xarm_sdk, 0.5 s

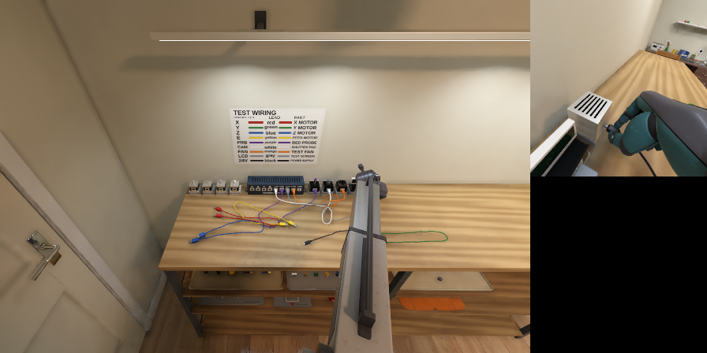R 695 -617 893, 41 -11 -91, -26 -97 0, 0, tips 17 40 122, 16 62 122, 7 33 71, -8 29 64, -17 31 57. Base. Camera 35 144 1704, 74 -23 -64, -30 -95 0
arm.set_servo_cartesian([695.5, -616.8, 893.4, -179.8, -25.0, -15.0])
arm.set_gripper_position(0)
arm.move_thumb(17.5, 40.4, 122.2)
arm.move_index(15.8, 61.8, 122.1)
arm.move_middle(6.7, 32.6, 71.4)
arm.move_ring(-8.3, 28.8, 64.4)
arm.move_little(-17.4, 31.0, 56.9)
base.move(0.0, 0.0, 0.0)

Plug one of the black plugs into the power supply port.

arm.set_servo_cartesian([704.1, -617.6, 893.4, -179.8, -25.0, -15.0])
arm.move_thumb(19.1, 52.7, 116.8)
arm.move_index(17.1, 51.1, 119.8)
arm.move_middle(6.7, 32.6, 70.7)
arm.move_ring(-8.2, 29.0, 62.8)
arm.move_little(-16.6, 31.3, 57.9)
